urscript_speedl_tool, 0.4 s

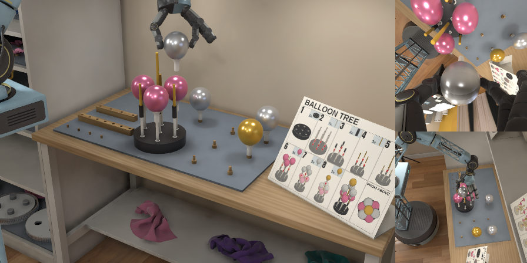R -70 496 1750, 7 90 -42, 99 0 17, 84, tips 0 -56 176, 30 120 161, 0 51 178, -30 120 161. Camera 910, 0 43 90, 100 0 0

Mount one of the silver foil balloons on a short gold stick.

speedl(in_tool([0.045, -0.017, -0.014, -0.24, 0.00, -0.52]), a=5)
rq_move(120)
set_thumb([0.000, 0.000, 0.000])
set_index([0.000, 0.000, 0.000])
set_middle([0.000, 0.000, 0.000])
set_ring([0.000, 0.000, 0.000])
